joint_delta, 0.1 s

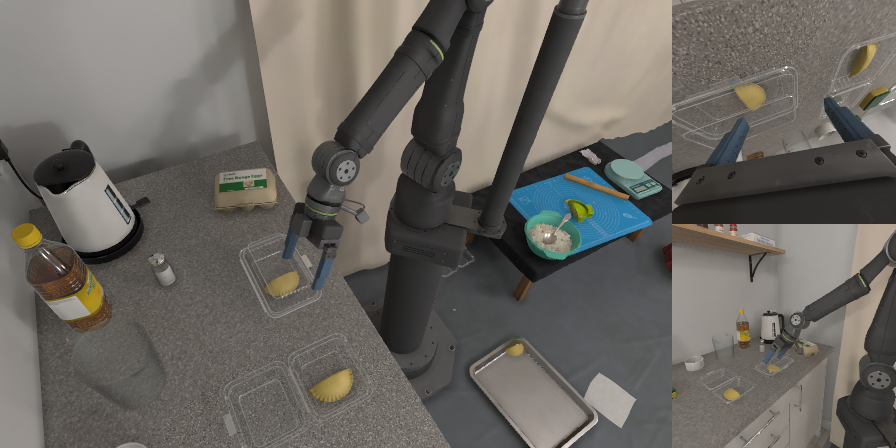R joints -60 4 120 18 25 -4, 211 385 95, 15 52 -84, -78 59 22, 108. Camera -18 858 818, 21 -63 -75, -95 -31 -1

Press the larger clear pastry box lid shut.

R509511504552500454502
